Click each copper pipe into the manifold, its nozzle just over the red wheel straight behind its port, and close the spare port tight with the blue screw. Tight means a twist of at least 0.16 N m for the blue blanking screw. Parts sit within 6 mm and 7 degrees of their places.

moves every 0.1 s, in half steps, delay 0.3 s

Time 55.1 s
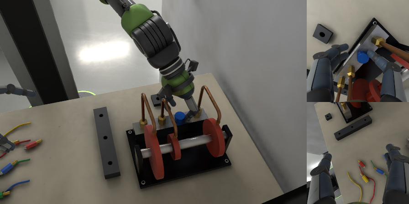C550 R423628346568573501490511401126t500425646i512574647m488574647e348573406 L521646366510599503573495432045t500532646i512470647m488470646e456572447

L454496522493500528500t500493499
L465498541496500515500t500492499
L485500551501500502500t500491499
L507500552505500486500t500492499
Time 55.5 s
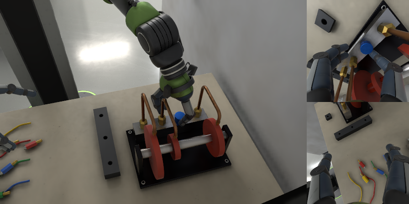C550 R424628346568573501490511401126t500425646i512574647m488574647e348573406 L517646363496600499573502432049t500536646i512470647m488470646e457571446

L527504547507500475500t500495499
L540506530507498470500
L548506511509500466500t500502500
L544504492509500468500t500504500
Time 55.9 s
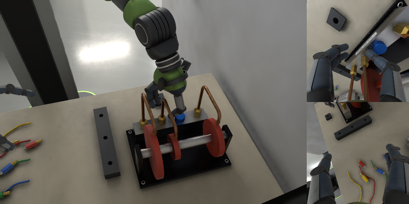C550 R423628346568573501490511401126t500425646i512574647m488574647e348573406 L511645369490599497573505432039t500527645i512470647m488470646e454573452

L537502473507500475500t500505501
L520498463503500490500t500504501
L501496462498500504500t500503501
L493496468495494514500t500499500i500501500
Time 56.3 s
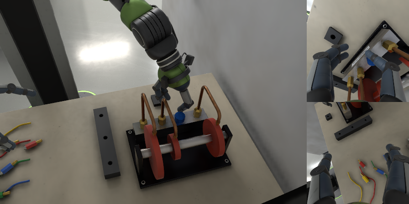C550 R423628346568573501490511401126t500425646i512574647m488574647e348573405 L519646372508600502573496432040t500527645i512470647m488470646e453574453

L497496475494482515500t500492498i500506499m500505499
L503496480494472515500t500481495i500513497m500513498
L507496482495466514500t500472490i500520494m500520495
L506498485497470512500i500517495m500517495
